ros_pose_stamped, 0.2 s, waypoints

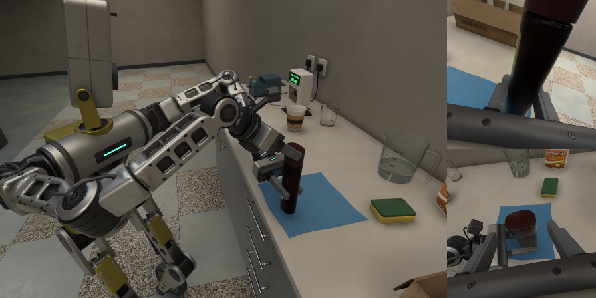R 546 178 240, 40 68 -62, 86 -51 0, 78. L 571 202 92, 83 -49 -26, -51 -86 0, 34. Camera 730 -335 550, -50 70 -51, 83 56 -4
right_pose: {position: {x: 0.5459, y: 0.1775, z: 0.2398}, orientation: {x: -0.781, y: -0.445, z: -0.380, w: 0.217}}
right_gripper: {position: 0.0777}
left_pose: {position: {x: 0.5706, y: 0.2022, z: 0.0922}, orientation: {x: 0.765, y: -0.211, z: 0.587, w: 0.162}}
left_gripper: {position: 0.0337}

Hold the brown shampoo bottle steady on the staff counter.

right_pose: {position: {x: 0.5550, y: 0.1926, z: 0.2258}, orientation: {x: -0.781, y: -0.445, z: -0.380, w: 0.216}}
left_pose: {position: {x: 0.5705, y: 0.2022, z: 0.0927}, orientation: {x: 0.765, y: -0.211, z: 0.587, w: 0.162}}
left_gripper: {position: 0.0235}
